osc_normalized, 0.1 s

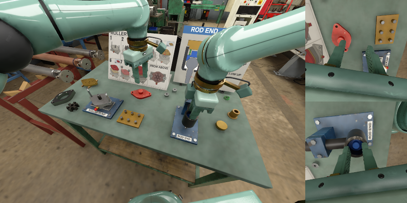R 378 -184 131, 1 0 -100, -95 32 -1, 25. L 563 -16 171, 0 0 -100, -72 69 0, 43. Base. Camera 183 -12 424, 67 -10 -73, -14 -99 0

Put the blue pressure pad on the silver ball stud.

[0.013, -0.030, 0.017, 0.000, 0.000, 0.000, 0.55, 0.000, 0.000, 0.000, 0.000, 0.000, 0.000, 0.22, 0.000, 0.000, 0.000]
